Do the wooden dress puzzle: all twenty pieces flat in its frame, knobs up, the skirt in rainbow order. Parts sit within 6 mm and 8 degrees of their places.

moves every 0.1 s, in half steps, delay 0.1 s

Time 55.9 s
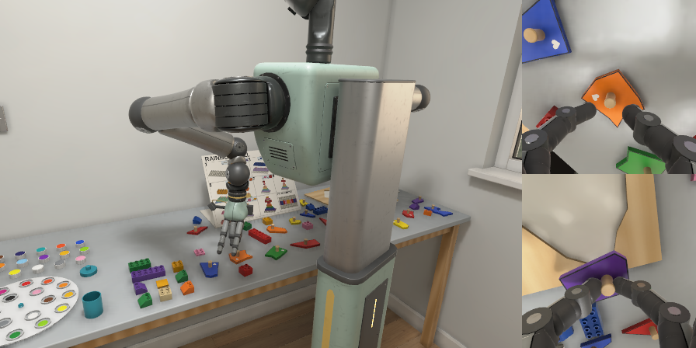C518 R603630603503600494548493412007t500485645i523584642m500510647r477591639e643521561 L484637496498600494523506597024t500522645i523400631m500480646r477400631e423532479

R603498564500480500500e498504501
R604498566502482499500
R606498565502482499500
R605498563502482499500
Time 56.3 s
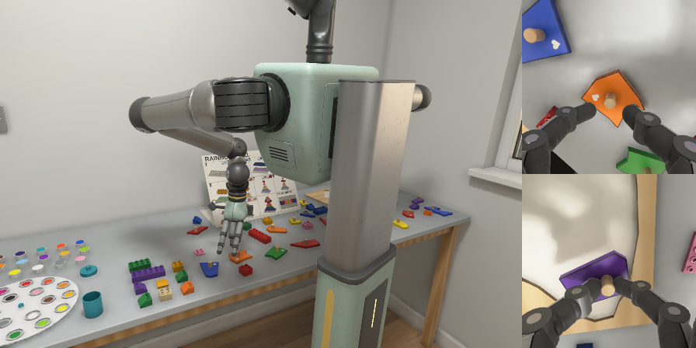C518 R626630618504600494560493420007t500485645i523584642m500510647r477591639e644521560 L484637496498600494523506597024t500522645i523400631m500480646r477400631e423532479

R605500563502484499500
R605504563502486499500
R596512557502490499500
R581520548502492499500
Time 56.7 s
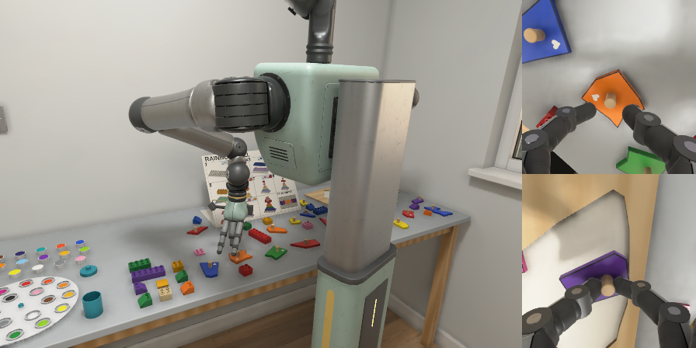C518 R648631632504600495569494427007t500485645i523584642m500510647r477591639e637521569 L484637496498600494523506597024t500522645i523400631m500480646r477400631e423532479

R549528528
R518534510
R505528497
R501514494502500499500
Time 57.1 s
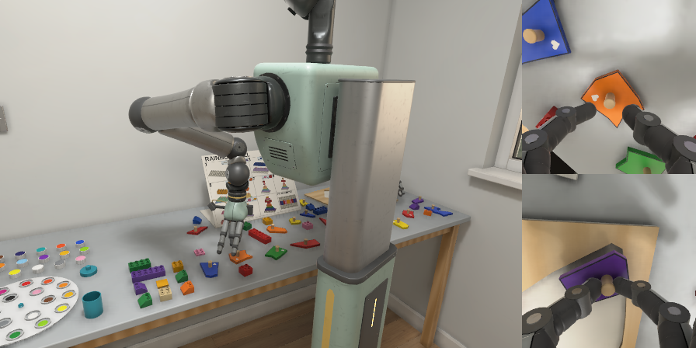C518 R657639637504600495571494430007t500485645i523584642m500510647r477591639e625528578 L484637496498600494523506597024t500522645i523400631m500480646r477400631e423532479

hold
hold
hold
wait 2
R498496494 L500500496
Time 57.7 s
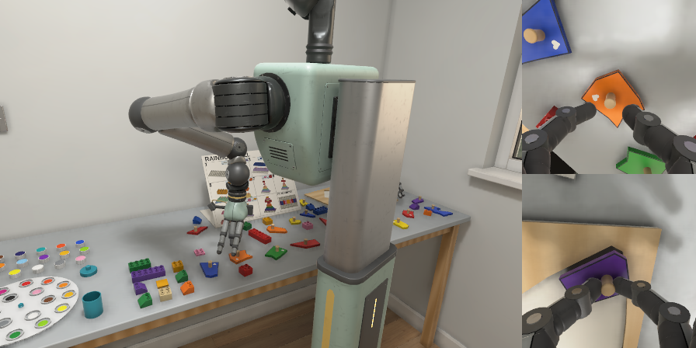C518 R657640637504600495571494430007t500485645i523584642m500510647r477591639e625529578 L484637496498600494523506597024t500522645i523400631m500480646r477400631e423532479

hold
hold
R498496497t500506498i500498500m500492497
hold
hold
